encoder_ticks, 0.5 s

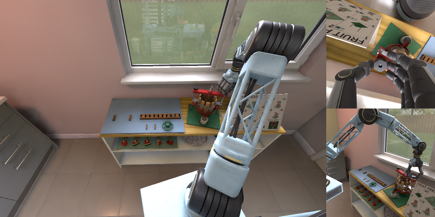R joints 43 40 3 81 -3 59 -130, 643 -501 281, 0 0 -100, -2 100 0, 33, tips 0 -30 176, 30 26 178, 0 27 179, -30 27 178. Torso joints 507. Camera 17 180 919, 66 -19 -72, -28 -96 0
2536,2503,2087,2975,2019,2716,565,33,0,-30,176,30,26,178,0,27,179,-30,27,178,507

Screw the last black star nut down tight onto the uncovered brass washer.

2477,2502,1993,2978,2092,2714,863,14,0,-5,167,30,13,174,0,11,174,-30,13,175,507
